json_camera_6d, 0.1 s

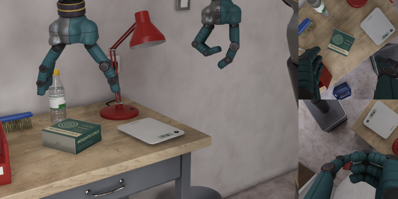R 280 -146 1593, 3 99 15, -95 -2 31, 0, tips 0 -1 232, 37 18 173, 0 19 174, -37 18 173. L -230 -50 1348, 2 89 45, 99 3 -10, 202, tips 0 120 232, 37 -117 234, 0 -117 234, -37 -117 234. Camera 578, -1 -96 -29
{"right": {"position": [0.280, -0.146, 1.593], "rotation": [-0.307, 0.152, -0.940, -0.951, -0.022, 0.307], "gripper": 0.000, "thumb": [0.000, -0.001, 0.232], "index": [0.037, 0.018, 0.173], "middle": [0.000, 0.019, 0.174], "ring": [-0.037, 0.018, 0.173]}, "left": {"position": [-0.230, -0.050, 1.348], "rotation": [0.104, -0.448, 0.888, 0.994, 0.031, -0.100], "gripper": 0.202, "thumb": [0.000, 0.120, 0.232], "index": [0.037, -0.117, 0.234], "middle": [0.000, -0.117, 0.234], "ring": [-0.037, -0.117, 0.234]}}

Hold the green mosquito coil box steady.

{"right": {"position": [0.259, -0.138, 1.611], "rotation": [-0.524, 0.069, -0.849, -0.852, -0.073, 0.519], "gripper": 0.000, "thumb": [0.000, -0.001, 0.232], "index": [0.037, 0.018, 0.173], "middle": [0.000, 0.018, 0.174], "ring": [-0.037, 0.018, 0.173]}, "left": {"position": [-0.245, -0.034, 1.354], "rotation": [0.248, -0.532, 0.810, 0.966, 0.067, -0.251], "gripper": 0.202, "thumb": [0.000, 0.120, 0.232], "index": [0.037, -0.117, 0.234], "middle": [0.000, -0.117, 0.234], "ring": [-0.037, -0.117, 0.234]}}
